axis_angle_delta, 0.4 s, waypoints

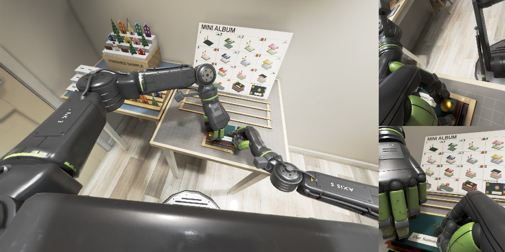R 378 -135 63, 38 65 -66, 91 -17 37, 0, tips 21 44 80, 17 50 125, 6 44 74, -10 40 66, -22 39 60. L 380 -55 72, 1 1 -100, 81 59 1, 25, tips 15 -27 125, 24 -67 125, 6 -66 125, -10 -40 66, -21 -39 60. Base. Head 5 57. Camera 92 4 548, 55 5 -84, 9 -100 0

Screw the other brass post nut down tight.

right position: 0.0 0.0 -0.2; rotation: -0.29 0.94 -0.15 0.3; thumb: 0.0 0.0 0.0; index: -0.1 0.4 0.0; middle: 0.0 0.0 0.0; ring: 0.0 0.0 0.0; little: 0.0 0.0 0.0
left position: 0.1 0.0 0.1; rotation: -0.02 0.00 1.00 43.9; gripper: 2.4; thumb: 0.0 0.0 0.0; index: 0.0 0.0 0.0; middle: 0.0 0.0 0.0; ring: 0.0 0.0 0.0; little: 0.1 0.0 -0.1
base: 0.0 0.0 0.0
